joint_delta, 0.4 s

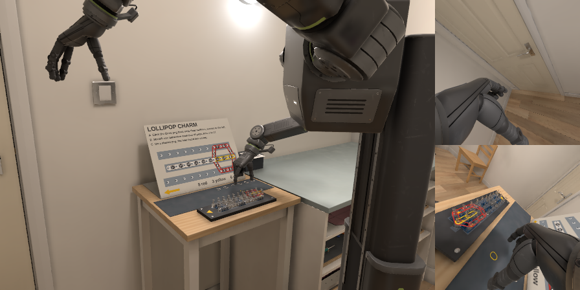R joints -47 39 32 93 94 -58 -82, 219 -474 47, -1 1 -100, 78 63 0, 52, tips 13 -6 104, 13 79 105, 6 37 62, -8 34 55, -18 33 50. L joints 123 28 -112 98 83 -67 72, 568 70 461, 0 0 -100, -100 0 0, 81, tips 13 10 103, 18 -89 104, 3 -89 105, -11 -90 102, -24 -88 86. Torso joints 859. Base. Camera 238 682 466, 7 -97 -23, -100 -8 1

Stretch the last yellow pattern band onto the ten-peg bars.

R525492479456502508524474t500519486i501482487m500500500r500500500l501500500 B500500500
